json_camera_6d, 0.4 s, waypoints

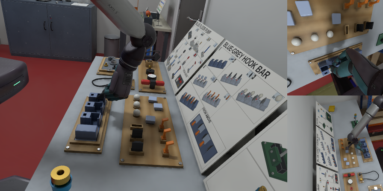R -124 -7 751, -73 26 64, 15 96 -22, 0, tips 15 36 125, 16 55 125, 6 45 65, -10 42 58, -21 41 52. Camera 424, 10 -88 -47
{"arm": {"position": [-0.124, -0.007, 0.751], "rotation": [0.672, 0.065, 0.737, 0.149, 0.964, -0.221], "gripper": 0.000, "thumb": [0.015, 0.036, 0.125], "index": [0.016, 0.055, 0.125], "middle": [0.006, 0.045, 0.065], "ring": [-0.010, 0.042, 0.058], "little": [-0.021, 0.041, 0.052]}}

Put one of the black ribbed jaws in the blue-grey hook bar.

{"arm": {"position": [-0.126, -0.021, 0.742], "rotation": [0.804, 0.171, 0.569, 0.170, 0.851, -0.497], "gripper": 0.000, "thumb": [0.016, 0.042, 0.123], "index": [0.017, 0.049, 0.123], "middle": [0.006, 0.045, 0.064], "ring": [-0.011, 0.043, 0.058], "little": [-0.021, 0.041, 0.052]}}
